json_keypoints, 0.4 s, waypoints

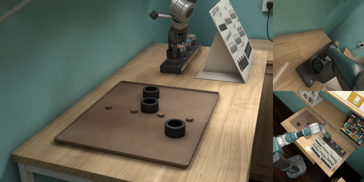R 3 -677 84, 0 0 -100, -78 -63 0, 51, tips 14 13 124, 24 80 125, 7 79 125, -10 43 56, -22 42 51. Base. Camera 1167 64 494, -71 -58 -39, -62 78 -3
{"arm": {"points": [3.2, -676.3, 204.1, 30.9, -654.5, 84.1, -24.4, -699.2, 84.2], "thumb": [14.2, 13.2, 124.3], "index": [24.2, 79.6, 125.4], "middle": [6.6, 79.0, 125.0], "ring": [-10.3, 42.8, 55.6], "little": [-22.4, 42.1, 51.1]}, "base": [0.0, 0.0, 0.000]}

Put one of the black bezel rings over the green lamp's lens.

{"arm": {"points": [3.2, -676.3, 198.1, 28.3, -664.4, 78.0, -22.2, -689.6, 78.2], "thumb": [16.3, 35.7, 120.3], "index": [22.8, 68.0, 123.8], "middle": [6.4, 68.1, 123.1], "ring": [-10.7, 42.2, 56.1], "little": [-21.8, 41.6, 51.2]}, "base": [0.1, 0.0, 0.000]}
